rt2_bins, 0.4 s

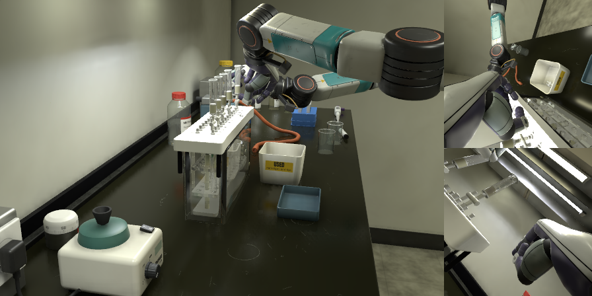R 777 -178 211, 88 12 -46, 42 28 86, 0, tips 22 45 80, 18 50 119, 6 37 87, -9 31 78, -20 32 71. L 669 -12 215, 42 -12 -90, 36 93 4, 2, tips 17 -32 104, 19 -63 104, 6 -36 87, -8 -31 78, -18 -32 70. Camera 495 1062 441, 21 -93 -29, -97 -23 1

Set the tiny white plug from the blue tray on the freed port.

0 128 127 129 128 128 128 255 128 128 128 128 128 128 128 128 128 128 128 128 128 128 128 146 129 115 128 128 128 249 128 128 128 128 128 128 128 128 128 128 128 128 128 128 128
